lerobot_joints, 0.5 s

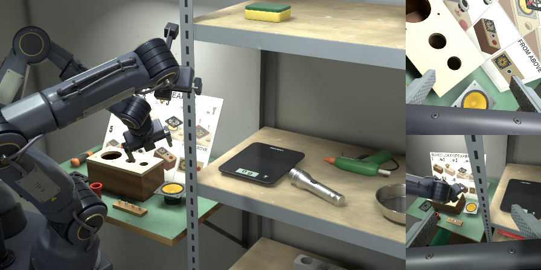R joints 5 -37 -10 105 23 70 128, 298 -284 480, 72 48 -50, 51 -86 -9, 110. L joints -34 46 5 95 -70 59 -41, 529 15 160, 54 30 -79, 76 -57 30, 110. Torso joints 479. Base. Camera -610 -1095 876, 72 57 -39, 62 -79 -2
{"right_j1.pos": 5.1, "right_j2.pos": -37.0, "right_j3.pos": -10.1, "right_j4.pos": 104.7, "right_j5.pos": 23.2, "right_j6.pos": 70.1, "right_j7.pos": 127.9, "right_grip.pos": 100, "left_j1.pos": -34.1, "left_j2.pos": 45.7, "left_j3.pos": 4.7, "left_j4.pos": 95.5, "left_j5.pos": -69.8, "left_j6.pos": 58.8, "left_j7.pos": -40.7, "left_grip.pos": 100, "t1.pos": 479.0, "forward.pos": 0.0, "left.pos": 0.0, "turn_left.pos": 0.0}

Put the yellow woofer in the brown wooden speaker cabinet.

{"right_j1.pos": 5.1, "right_j2.pos": -37.0, "right_j3.pos": -10.2, "right_j4.pos": 104.7, "right_j5.pos": 23.3, "right_j6.pos": 70.2, "right_j7.pos": 127.9, "right_grip.pos": 100, "left_j1.pos": -37.6, "left_j2.pos": 52.0, "left_j3.pos": 6.8, "left_j4.pos": 97.0, "left_j5.pos": -84.7, "left_j6.pos": 55.6, "left_j7.pos": -59.6, "left_grip.pos": 100, "t1.pos": 478.8, "forward.pos": 0.1, "left.pos": 0.0, "turn_left.pos": 0.0}
